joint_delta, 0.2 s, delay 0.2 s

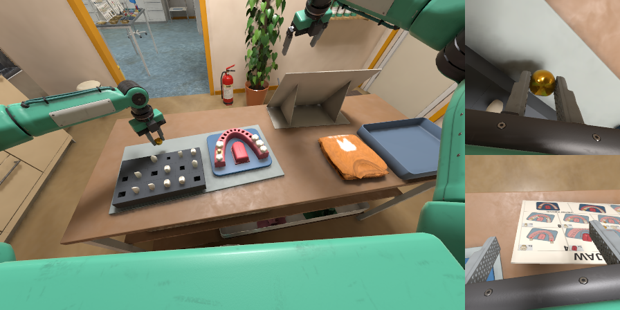R joints 116 31 -108 59 -82 76 11, 820 -306 342, 42 -4 -91, 23 -96 15, 110. L joints 92 50 -99 97 91 -82 90, 609 285 76, -1 0 -100, 68 -74 0, 29. Torso joints 528. Base. Camera 131 -4 553, 62 -4 -78, -6 -100 0

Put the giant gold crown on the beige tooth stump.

R503498501495502504497500 L520415506550515485458490 T495 B500500500
